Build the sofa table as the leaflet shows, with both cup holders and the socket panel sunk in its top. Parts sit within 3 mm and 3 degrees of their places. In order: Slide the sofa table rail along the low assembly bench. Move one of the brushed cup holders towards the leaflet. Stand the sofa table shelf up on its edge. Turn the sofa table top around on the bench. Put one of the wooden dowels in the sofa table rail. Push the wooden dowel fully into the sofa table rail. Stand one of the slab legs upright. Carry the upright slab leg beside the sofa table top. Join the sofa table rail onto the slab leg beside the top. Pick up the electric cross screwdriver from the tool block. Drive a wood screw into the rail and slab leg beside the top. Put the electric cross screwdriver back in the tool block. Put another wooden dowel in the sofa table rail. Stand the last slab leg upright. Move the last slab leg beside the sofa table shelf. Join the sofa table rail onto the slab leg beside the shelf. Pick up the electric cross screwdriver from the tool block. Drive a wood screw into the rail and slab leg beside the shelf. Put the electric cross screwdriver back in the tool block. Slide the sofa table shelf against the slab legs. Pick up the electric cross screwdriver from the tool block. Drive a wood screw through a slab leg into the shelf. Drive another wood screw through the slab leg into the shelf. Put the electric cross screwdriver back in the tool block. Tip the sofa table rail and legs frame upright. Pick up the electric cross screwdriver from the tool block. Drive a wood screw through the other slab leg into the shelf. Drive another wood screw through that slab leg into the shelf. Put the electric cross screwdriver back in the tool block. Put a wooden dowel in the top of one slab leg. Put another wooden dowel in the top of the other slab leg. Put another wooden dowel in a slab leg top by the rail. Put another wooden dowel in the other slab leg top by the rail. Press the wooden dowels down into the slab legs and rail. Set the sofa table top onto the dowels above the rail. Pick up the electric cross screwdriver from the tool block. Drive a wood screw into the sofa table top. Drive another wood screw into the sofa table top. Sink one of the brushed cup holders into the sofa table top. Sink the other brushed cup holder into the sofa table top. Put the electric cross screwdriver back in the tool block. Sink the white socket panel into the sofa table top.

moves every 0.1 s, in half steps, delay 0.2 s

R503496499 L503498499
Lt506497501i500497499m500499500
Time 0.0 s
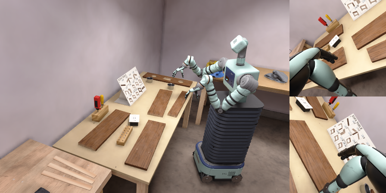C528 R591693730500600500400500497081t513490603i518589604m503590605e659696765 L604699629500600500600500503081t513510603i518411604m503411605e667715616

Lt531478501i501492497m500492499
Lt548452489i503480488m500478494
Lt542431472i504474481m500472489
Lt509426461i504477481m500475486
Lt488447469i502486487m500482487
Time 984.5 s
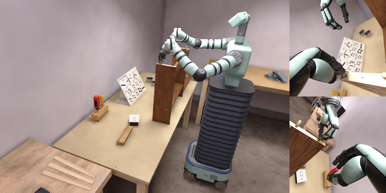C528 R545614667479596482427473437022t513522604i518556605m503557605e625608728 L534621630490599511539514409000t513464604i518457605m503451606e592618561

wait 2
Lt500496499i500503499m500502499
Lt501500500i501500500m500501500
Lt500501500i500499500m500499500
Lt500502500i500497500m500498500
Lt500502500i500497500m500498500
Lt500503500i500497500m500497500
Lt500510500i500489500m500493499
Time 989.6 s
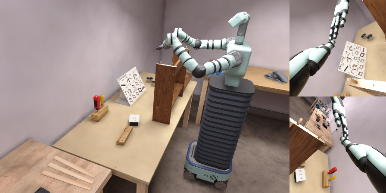C528 R547614674477595481428470437024t547587563i522618584m504629586e628611735 L535611631489598515537518409025t547413562i523380581m503371586e590613562

R541498601491496508500 L506504514516508503500
R540498603491496508500 L504506514516508503500
R540498603489496509500 L504506514518510502500e503538516
R539496601488496511500 L504508514520512502500
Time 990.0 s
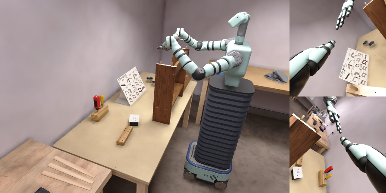C528 R554614694471592474432461438024t547587563i522618584m504629586e638619751 L535612634489596526531528409025t547413562i523380581m503371586e591618563

R538494603488496511500 L503508518520512502500
R540494603486496512500e551532531 L504510520522512503500
R539494601485496514500e546534521 L504512520524514504500
R537498594485494514500 L503512522528516505500
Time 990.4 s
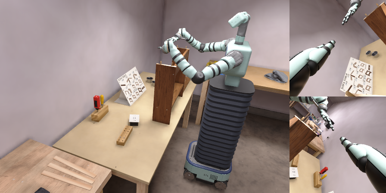C528 R562614717464587465437450440024t547587563i522618584m504629586e651626763 L535614638491591541522542412025t547413562i523380581m503371586e592626566

R535504587484494516500 L503512524530516504500
R528514574482494517500 L503514524528516503500
R523522560482494517500 L503516524528516505500
R517532545484496516500 L503520522528514505500
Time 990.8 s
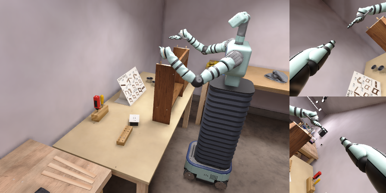C528 R570613737456577454446436445024t547587563i522618584m504629586e661633767 L535617643494579560511561421025t547413562i523380581m503371586e593636572

R514540530487496513500 L503524518522512503500
R510540516491496510500 L503526511516510503500
R504536508494498504500 L502526507510506501500
R502528501497500503500 L503520503506502500500
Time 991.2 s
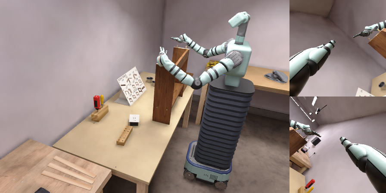C528 R574620748449565443457424452024t547587563i522618584m504629586e665641765 L536622649500566575501575434025t547413562i523380581m503371586e595643580

R503518499 L503514499
R503508499 L503506499
hold
L503498499
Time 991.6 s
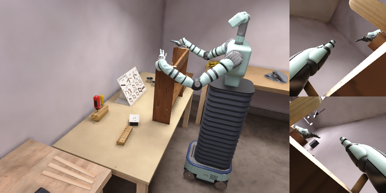C528 R574627749448561441460421454024t547587563i522618584m504629586e666646762 L536627650502561579499579439025t547413562i523380581m503371586e596646583

hold
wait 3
R502496494 L503498497
hold
hold
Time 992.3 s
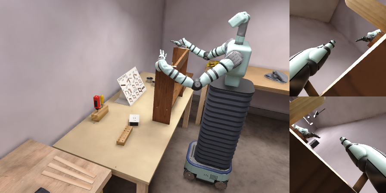C528 R574627749448561441460421454024t547587563i522618584m504629586e666646762 L536627650502561579499579439025t547413562i523380581m503371586e596646583

R503498499
L503496499
hold
R503500499 L503500499
R503504499 L503504499
R503508499 L503508499
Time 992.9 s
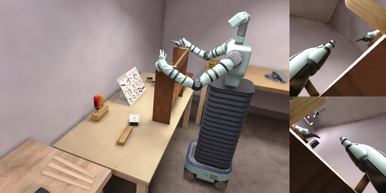C528 R574628748448561441460421454024t547587563i522618584m504629586e666646762 L536627650501561579499579439025t547413562i523380581m503371586e596646583

R503510499 L503510499
R503510499 L503510499
R503512499 L502512501
R501514498 L500516500
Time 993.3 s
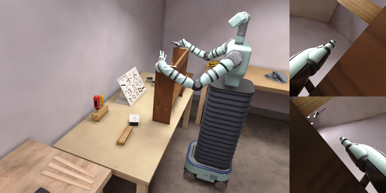C528 R574629748448561441460421454024t547587563i522618584m504629586e667647761 L536629650501561579499579439025t547413562i523380581m503371586e597647583

R499516497 L499518502
R499520497 L501520503
R497522497 L501522503
R497524497 L499524504504500499500
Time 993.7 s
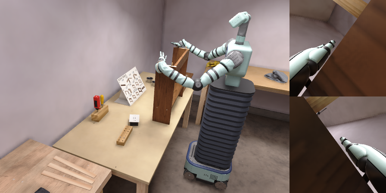C528 R575631749448563442459422452024t547587563i522618584m504629586e667647761 L536631649501563578498578437025t547413562i523380581m503371586e597647583

R495528496 L498528508
R493530496 L498530508
R491532495 L495532509
R489534494 L494534511
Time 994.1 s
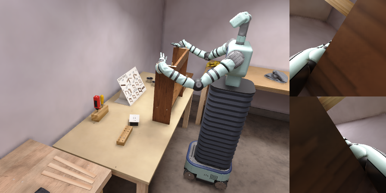C528 R575633749449564443459423451024t547587563i522618584m504629586e667647761 L536633648501564577497577436025t547413562i523380581m503371586e597647583

R489536494 L494536511
R487538494 L492538512t501500500
R481538494 L487538513
R478538497t500500499 Lt500500501
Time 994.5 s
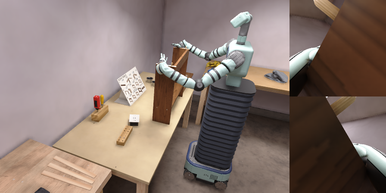C528 R577634749449565444458424450024t547587563i522618584m504629586e667647761 L538634648500565576497576435025t547413562i523380581m503371586e597648582

R482506505498500499500 L482506505501500498500
R482506505 Lt500500501
Rt501500500 Lt499500500
Rt502499500
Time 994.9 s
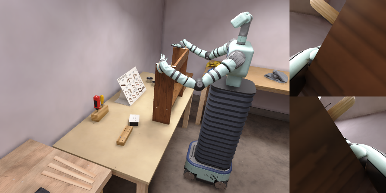C528 R576635750451569447455428447024t546587562i522618584m504629586e667646762 L537635648499569572498572431025t547413563i523380581m503371586e597647582

Rt502500500 L503506499t497499500
Rt499500500 Lt498499500
R497502497t499500500 L497502501t498499500
R492496499 L493494502507502498500t501500500
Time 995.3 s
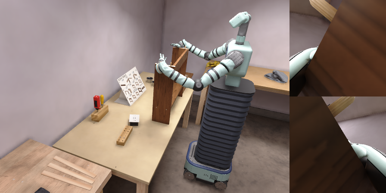C528 R575635749450567446457426449024t548587562i522618584m504629586e668646762 L536635648499567574498574433024t546412563i523380581m503371586e597647582

R492482498492498504500t499500501 L495480503509504497500t502501499
R496466494490498505500t500500501 L499466502509504497500
R502456492490498505500 L504456501509502499500t502501500
R509452492492500504500 L509450499509502499500t499499500
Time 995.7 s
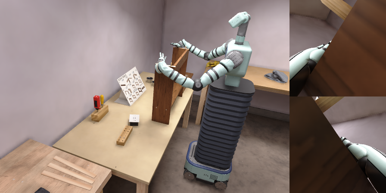C528 R574632749449564443458423451024t546587562i522618584m504629586e667647762 L535632649501564577498577436025t547413562i523380581m503371586e597647582

R508458494494500504500 L509458499509502499500
R505470497 L506470500
R501484498497500501500 L502484501t499500500
L500494500t501500500
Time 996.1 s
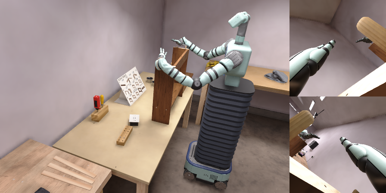C528 R574623748447560440460420455024t546587563i522618584m504629586e666645763 L536623649503560580498580440025t547413562i523380581m503371586e595645582

Lt500501500
L503498499502500501500t501500500
hold
hold
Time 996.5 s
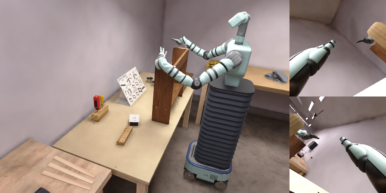C528 R574622748447559439460420456024t546587563i522618584m504629586e666644763 L535622649503560580498580441025t547413562i523380581m503371586e595644582

R504496499 Lt499500500
R504496499 L505498497
R509496497 L512498495
R518496491 L524496491498500499500
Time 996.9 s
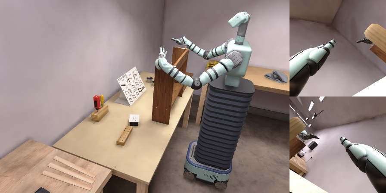C528 R574622748447559439461420456024t546587563i522618584m504629586e666644763 L536622649503559581498581441025t547413562i523380581m503371586e595644583

R530496486502500501500 L541494484
R541496484 L553496479498500499500
R553494479503500499500 L560496477498500499500
R559498475 L560500477497500501500
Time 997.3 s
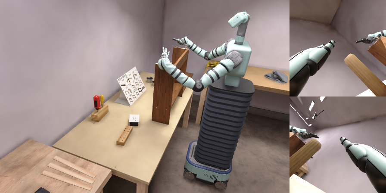C528 R579622746447560440461420455024t546587563i522618584m504629586e669646763 L542622647502560580499580440025t546413562i523380581m503371586e598647579

R555506478 L550508481
R546514481 L536514486498502499500
R532518487 L521518492
R519518494 L510518495
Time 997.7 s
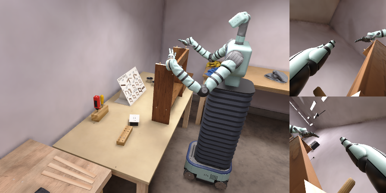C528 R591623741447561441460421454024t546587563i522618584m504629586e680651764 L554623642501561579499579439025t546413562i523380581m503371586e606653571

R508516496 L505514497
R503510497 L503510499
R503504499 L503504499
hold
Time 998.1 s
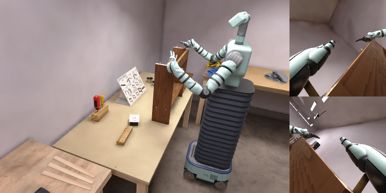C528 R594627740447561441460421454024t546587563i522618584m504629586e685655763 L555627641502562579499579438025t546413562i523380581m503371586e609655570

hold
hold
R503500499 L502500501
R503504499 L502504501
R502506501 L503506499
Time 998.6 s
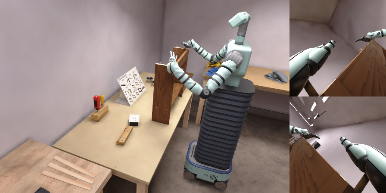C528 R594628740447561440460421454024t546587563i522618584m504629586e685655762 L556628641502562579498579438025t546413562i523380581m503371586e609655570

R502506501 L503508499
R503508499 L503510499
R503510499 L501512498
R501512498 L500514500
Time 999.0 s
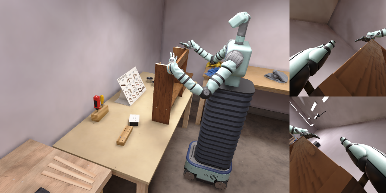C528 R594629740447561440460421454024t546587563i522618584m504629586e685656762 L556629641502562578498578438025t546413562i523380581m503371586e610656570

R499514497500500500500 L501514503
R499516497 L501516503
R499518497t500500499 L499520502
R497518495 L499520504
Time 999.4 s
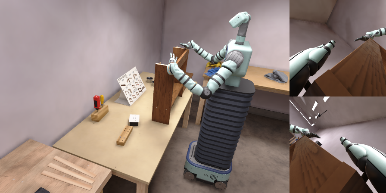C528 R595631740448562441459422453024t546587563i522618584m504629586e686656762 L556631641502563577498577437025t546413562i523380581m503371586e610656570

R497516495 L499518504
hold
R496514494
hold
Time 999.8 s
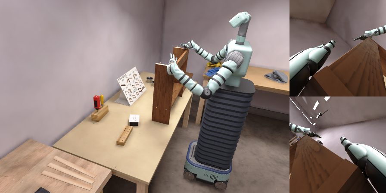C528 R595632741449563442459423452024t546587562i522619584m504629586e686655762 L556632641502565576497576435025t546413562i523380581m503371586e610656569

hold
R496514494 L500516506
R496518494 L500520506
R494522494 L498522506
R494524494 L498524506
R494524494 L498526508
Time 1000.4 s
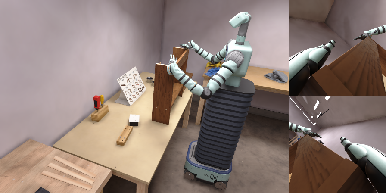C528 R595633741450564442459423451024t546587562i522619584m504629586e686655762 L556633641502565576497576435025t546413562i523380581m503371586e610656569

R492524493 L498526508
L495524509
hold
R489522494
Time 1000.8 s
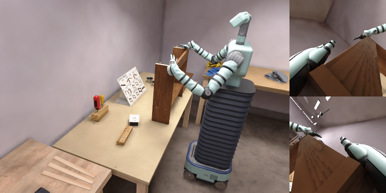C528 R596634741450564442458424451024t546587562i522619584m504629586e686655762 L556634640501566575497575434025t546413562i523380581m503371586e611656569

hold
Rt502499500
hold
hold
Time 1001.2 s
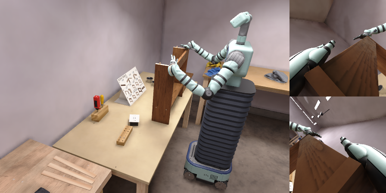C528 R596634741450564442459424451024t546587562i522619584m504629586e686656762 L557634640500565576497576435025t546413562i523380581m503371586e612657569

Rt502499500
Rt502500500
Rt497502501i500502497
hold
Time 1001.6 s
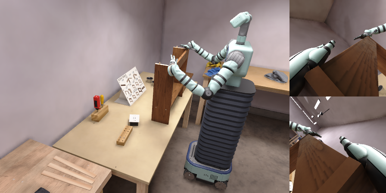C528 R596634741449564443458424451025t549586562i522619583m504629586e686656762 L557634640501565576498576435025t546413562i523380581m503371586e611657569

R487514494 L491512508
R487504494t498501500 L491502508t500500501
R487488494t499500500i501502498 L491486508
R492470493t501500500 L494468506
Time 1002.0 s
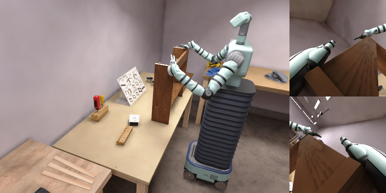C528 R596634741449564443458423451024t546587563i522619583m504629586e686656762 L557634641501565576498576435025t546413562i523380581m503371586e611657569

R497456495i501502497 L497456501
R505450497 L503450497
R509454497 L509454497t501500499e486486504
R507466498i500501499 L509466499
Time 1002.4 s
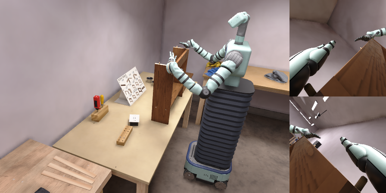C528 R593627740448562441459421453025t547587563i523620582m504629586e685654763 L555627642502563578499578437025t547413563i523380581m503371586e609655569

R504480501i500502498 L504478499t500500499
R500492500 L500492500
Ri500502498 L498498499
hold
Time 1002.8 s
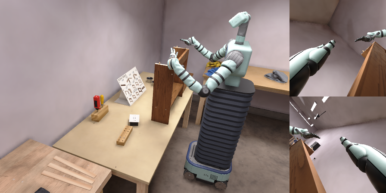C528 R594621740448561441460421454025t547587563i523621582m504629586e684651765 L556621641502562578498578438025t547413562i523380581m503371586e607653569

hold
hold
hold
R504498499 L504498499
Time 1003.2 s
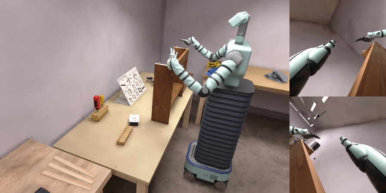C528 R594621740448561441460421454025t547587563i523621581m504629586e684651765 L555621642502562579498579438025t547413562i523380581m503371586e607652569

hold
hold
R502500501 L501500498
R502510501 L500510500
R501522498 L499522502
